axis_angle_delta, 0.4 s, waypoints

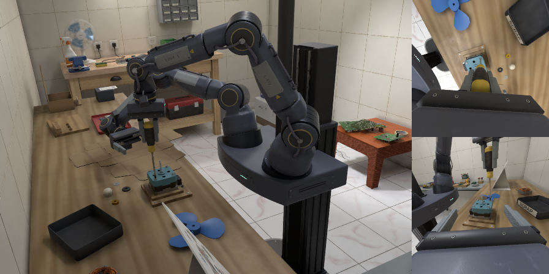R 469 -207 131, -26 96 -7, 97 26 0, 110. L 467 -25 227, 0 0 -100, 92 -39 0, 29. Base. Camera 727 977 640, -38 -84 -38, -90 43 -5

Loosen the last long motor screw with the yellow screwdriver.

right position: 0.0 0.0 0.0
left position: -0.2 0.0 -0.3; rotation: 0.00 0.00 1.00 55.4; gripper: 0.0
base: 0.0 0.0 0.0
